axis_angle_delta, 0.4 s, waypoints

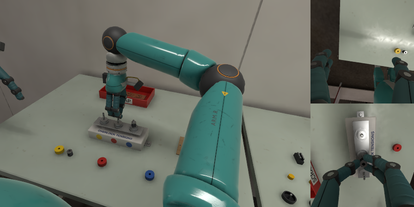R 510 -29 111, -3 1 -100, -99 12 3, 5, tips 0 -12 145, 12 10 146, -12 10 146. L 430 318 180, 0 0 -100, 0 -100 0, 126, tips 0 75 145, 12 -74 147, -12 -74 147. Base. Camera 27 -204 482, 83 9 -55, 15 -99 6

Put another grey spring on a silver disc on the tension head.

right position: 0.0 0.0 -0.9; rotation: 0.10 -1.00 -0.02 1.1; gripper: 0.0; thumb: 0.0 0.8 -0.3; index: 0.0 -0.6 -0.2; middle: 0.0 -0.6 -0.2
left position: 0.0 0.0 0.0
base: 0.0 0.0 0.0
